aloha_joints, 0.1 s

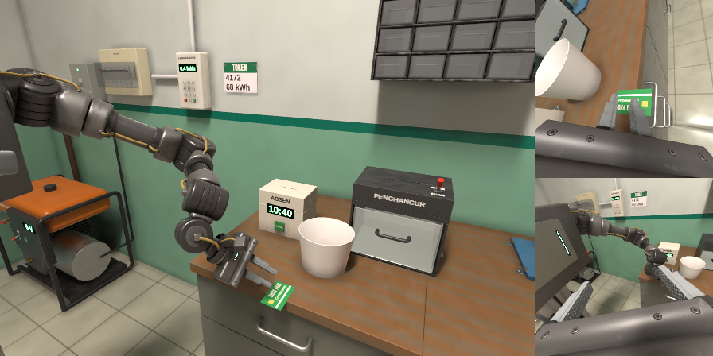R joints 68 35 -37 111 -66 39 -114, 427 -66 435, -35 90 -26, 92 39 10, 110. L joints 55 42 -79 102 -58 -77 -82, 598 339 59, 69 36 -63, -17 -76 -63, 20. Torso joints 836. Camera 783 -193 516, -31 89 -35, 94 33 0
[0.967, 0.732, -1.376, 1.782, -1.008, -1.348, -1.429, 0.18, 1.192, 0.618, -0.650, 1.937, -1.153, 0.689, -1.991, 1.00, 0.836]

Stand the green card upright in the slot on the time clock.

[0.814, 0.540, -1.168, 1.658, -1.216, -1.649, -1.443, 0.18, 1.191, 0.617, -0.649, 1.940, -1.152, 0.688, -1.988, 1.00, 0.836]
